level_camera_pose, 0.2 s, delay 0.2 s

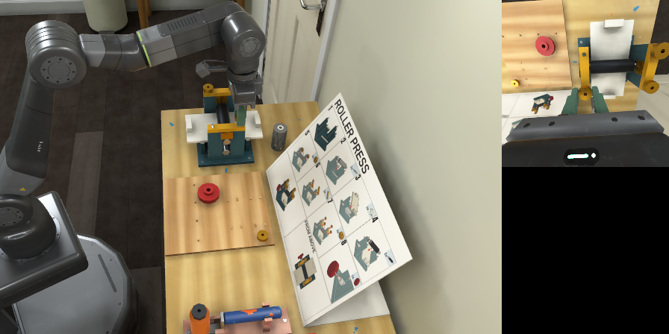R 12 773 791, 0 100 0, -18 0 98, 25. Base. Camera 937, 4 77 63, 100 -5 0
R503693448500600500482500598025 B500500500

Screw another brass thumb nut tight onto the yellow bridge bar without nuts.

R503694448500600500482500598000
